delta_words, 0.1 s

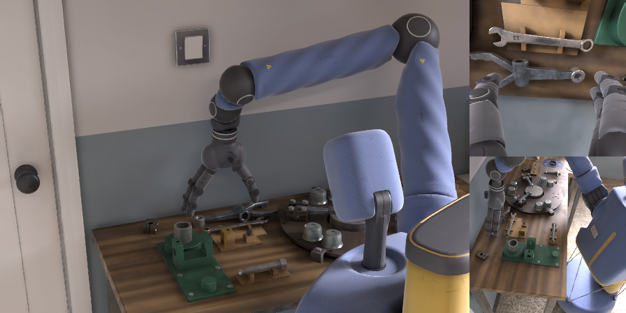R -40 819 1686, -5 99 10, -93 -2 -37, 152, tips 0 -92 177, 15 90 178, -15 90 178. Camera 877, 0 38 92, 100 1 0

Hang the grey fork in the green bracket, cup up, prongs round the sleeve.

R right 4 down 15 tipaway 0i500500500m500500500
